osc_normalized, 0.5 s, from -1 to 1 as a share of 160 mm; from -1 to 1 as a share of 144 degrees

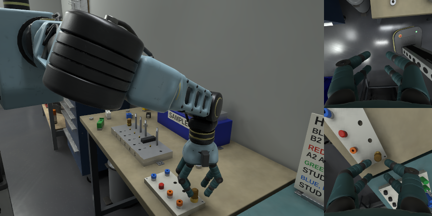R 304 -459 925, 0 0 -100, 79 -62 0, 27, tips 18 -21 131, 19 22 131, -19 21 131, -19 -21 131. L 246 449 1030, 0 0 -100, -25 -97 0, 32, tips 19 24 131, 19 -24 131, -19 -24 131, -19 24 131. Base. Camera -93 -752 1288, 64 71 -30, 74 -67 2

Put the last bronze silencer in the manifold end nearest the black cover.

[0.004, 0.005, -0.155, 0.000, 0.000, 0.000, 0.56, -0.001, 0.012, -0.001, 0.000, -0.011, 0.000, 0.000, -0.016, 0.000, 0.000, 0.016, 0.000, 0.000, 0.000, 0.000, 0.000, 0.000, 0.000, 0.43, 0.000, 0.000, 0.000, 0.000, 0.000, 0.000, 0.000, 0.000, 0.000, 0.000, 0.000, 0.000, 0.000, 0.000, 0.000]
